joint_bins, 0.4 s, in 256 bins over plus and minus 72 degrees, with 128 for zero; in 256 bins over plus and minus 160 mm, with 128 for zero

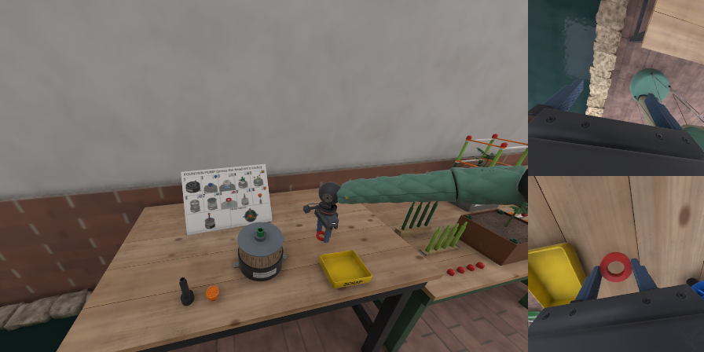R joints 106 63 -125 111 -90 68 -44, 692 -401 58, -1 0 -100, 100 -1 -1, 53. L joints 114 106 -88 133 103 -112 30, 386 578 342, 0 0 -100, 0 -100 0, 110. Torso joints 630. Base. Camera 147 -19 641, 88 -19 -44, -21 -98 0

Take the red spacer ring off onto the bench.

118 129 133 125 123 125 127 100 128 128 128 128 128 128 128 255 130 128 128 128
